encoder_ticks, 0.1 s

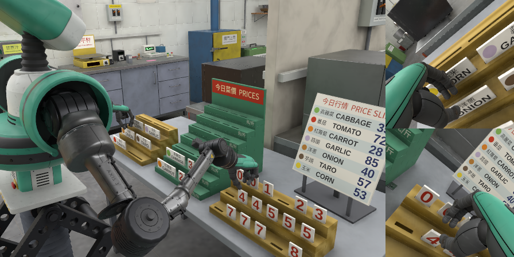R joints 3 52 -6 117 29 -56 31, 504 -317 130, 21 0 -98, 98 -1 21, 18, tips 15 30 124, 23 63 125, 6 63 125, -10 40 66, -21 40 59. L joints -4 66 2 97 60 -38 7, 515 468 120, 20 0 -98, -98 2 -20, 18, tips 15 -31 124, 24 -63 125, 6 -63 125, -10 -40 66, -21 -39 59. Torso joints 285. Base. Camera -191 -930 662, 59 73 -35, 77 -64 -3
2079,2639,1975,3380,2377,1410,2402,18,15,30,124,23,63,125,6,63,125,-10,40,66,-21,40,59,2008,2796,2072,3147,2729,1617,2127,18,15,-31,124,24,-63,125,6,-63,125,-10,-40,66,-21,-39,59,285,0,0,2048

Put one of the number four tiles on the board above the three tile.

2067,2634,1974,3367,2368,1429,2398,17,15,30,124,23,63,125,6,63,125,-10,40,65,-21,40,60,2007,2796,2072,3147,2728,1617,2128,18,15,-30,124,24,-63,125,6,-63,125,-10,-40,66,-21,-39,59,285,0,0,2048
